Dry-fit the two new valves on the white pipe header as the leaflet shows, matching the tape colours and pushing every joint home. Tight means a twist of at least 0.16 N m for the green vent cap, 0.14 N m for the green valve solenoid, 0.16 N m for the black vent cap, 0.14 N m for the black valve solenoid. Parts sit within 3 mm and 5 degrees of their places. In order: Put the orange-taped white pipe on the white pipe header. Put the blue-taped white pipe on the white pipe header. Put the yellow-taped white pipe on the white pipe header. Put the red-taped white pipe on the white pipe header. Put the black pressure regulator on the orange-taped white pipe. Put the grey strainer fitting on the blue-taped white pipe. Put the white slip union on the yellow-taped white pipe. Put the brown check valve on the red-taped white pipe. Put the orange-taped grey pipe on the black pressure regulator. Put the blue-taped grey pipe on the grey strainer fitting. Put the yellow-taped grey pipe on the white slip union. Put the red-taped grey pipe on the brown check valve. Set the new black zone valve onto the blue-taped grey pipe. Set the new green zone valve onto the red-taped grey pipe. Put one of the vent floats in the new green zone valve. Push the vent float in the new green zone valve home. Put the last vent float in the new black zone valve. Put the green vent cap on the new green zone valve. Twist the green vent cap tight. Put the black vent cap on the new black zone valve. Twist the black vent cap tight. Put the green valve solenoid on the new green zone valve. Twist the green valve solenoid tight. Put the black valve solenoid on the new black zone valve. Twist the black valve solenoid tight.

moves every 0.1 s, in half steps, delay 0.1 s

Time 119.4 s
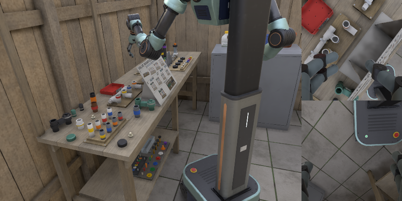C526 R635676591500600500409500458126t500425646i512574647m488574647e660563539 L462590619496597525598499520045t500531646i512470647m488470647e489563536

L444536416484528498500
L446536413484528500500
L448538411484528500500
L452536411482528502500
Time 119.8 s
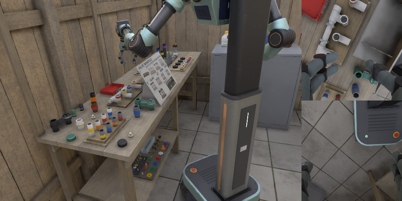C526 R635676591500600500409500458126t500425646i512574647m488574647e660563539 L449598602501599513600499500045t500531646i512470647m488470647e478554521

L454536409482528502500
L456536408482528504500
L460538408482530504500
L463538405483530506500
